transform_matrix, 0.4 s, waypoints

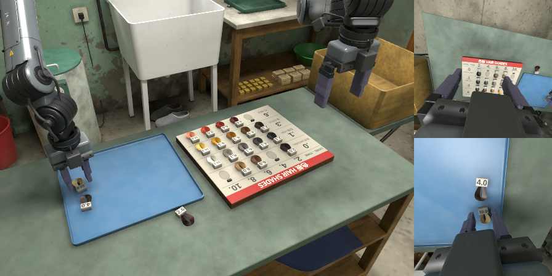R 140 -503 843, 0 0 -100, 15 -99 0, 38. L 389 62 1082, 0 0 -100, 0 -100 0, 94. Base. Camera 821 -481 1461, -70 35 -62, 45 89 1
right matrix: 0.989 0.146 -0.004 0.140 0.146 -0.989 -0.002 -0.503 -0.004 0.002 -1.000 0.843; gripper: 0.038
left matrix: 1.000 0.000 0.000 0.389 0.000 -1.000 0.000 0.062 0.000 0.000 -1.000 1.082; gripper: 0.094
base: 0.000 0.000 0.000

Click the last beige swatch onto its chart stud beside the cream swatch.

right matrix: 0.992 0.129 -0.004 0.140 0.129 -0.992 -0.005 -0.502 -0.004 0.004 -1.000 0.819
left matrix: 1.000 0.000 0.000 0.388 0.000 -1.000 0.000 0.063 0.000 0.000 -1.000 1.082
